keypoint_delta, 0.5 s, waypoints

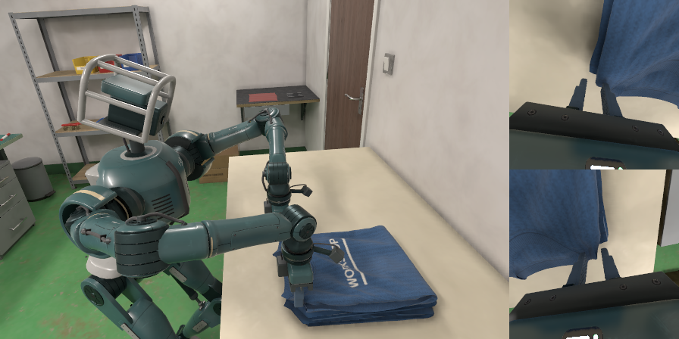R 68 596 527, 0 100 0, 5 0 -100, 27. L 47 597 762, 2 100 2, 4 2 -100, 27. Base. Camera 1467, -2 44 90, 100 6 0

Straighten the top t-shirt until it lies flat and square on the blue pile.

R500501497499501504499500495 L499500503500500495500500504 B500500500
